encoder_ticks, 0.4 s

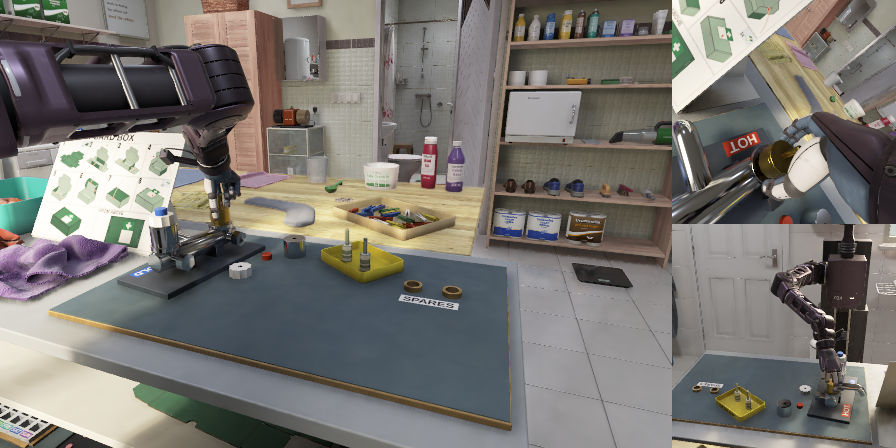R joints 95 20 -113 69 79 -41 40, 649 -38 912, -1 0 -100, 94 34 -1, 51, tips 12 7 104, 20 71 105, 6 71 106, -8 34 54, -18 34 49. Torso joints 638. Base. Camera -88 -573 1155, 90 32 -30, 34 -94 -1
3131,2276,767,2837,2943,1577,2502,51,12,7,104,20,71,105,6,71,106,-8,34,54,-18,34,49,638,0,0,2048

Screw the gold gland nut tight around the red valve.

3077,2294,857,2766,3127,1590,2093,38,13,14,105,20,63,106,5,64,106,-8,34,55,-18,33,50,638,0,0,2048
